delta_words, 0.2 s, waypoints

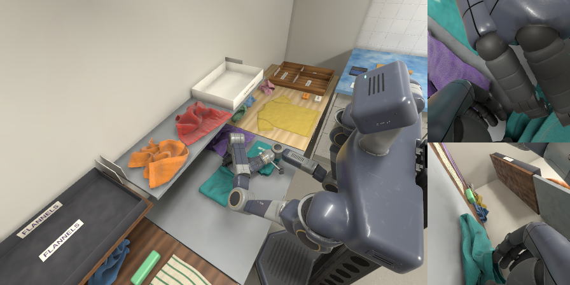R 71 933 658, -72 69 -6, -50 -59 -63, 23, tips 15 28 124, 21 66 125, 4 66 125, -13 67 122, -28 69 110. L -12 933 743, -63 77 -13, -52 -54 -65, 23, tips 15 -28 124, 21 -66 125, 4 -66 125, -12 -67 122, -27 -69 109. Base. Camera 978, -6 71 70, 100 8 0

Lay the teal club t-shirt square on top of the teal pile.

R right 7 up 1 away 9 tipaway 0 open 3t500499500i500501500m500501500r500501500l500501500 L right 7 up 1 away 8 tipaway 0 open 2t500501500i500500500m500499500r500499500l500499500 B500500500
